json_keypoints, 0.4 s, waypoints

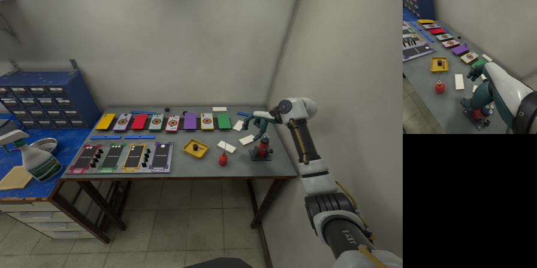R 566 -349 178, -2 35 -94, 98 20 6, 55, tips 15 12 124, 24 81 125, 6 82 125, -10 40 66, -21 39 60. Base. Head -13 42. Camera 84 -23 682, 71 -16 -69, -22 -98 0
{"arm": {"points": [568.5, -390.8, 290.2, 530.0, -356.4, 175.6, 602.8, -341.2, 180.0], "thumb": [14.9, 12.0, 124.2], "index": [24.1, 81.4, 125.4], "middle": [6.1, 81.6, 125.3], "ring": [-9.6, 40.1, 65.6], "little": [-21.3, 39.3, 59.5]}, "base": [0.0, 0.0, 0.000], "head": [-0.222, 0.733]}

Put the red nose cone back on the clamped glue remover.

{"arm": {"points": [566.6, -340.6, 155.1, 528.5, -272.9, 56.4, 603.0, -272.3, 56.2], "thumb": [14.9, 11.2, 124.1], "index": [24.1, 81.4, 125.5], "middle": [6.2, 82.0, 125.0], "ring": [-9.7, 40.0, 65.6], "little": [-20.9, 39.3, 58.7]}}
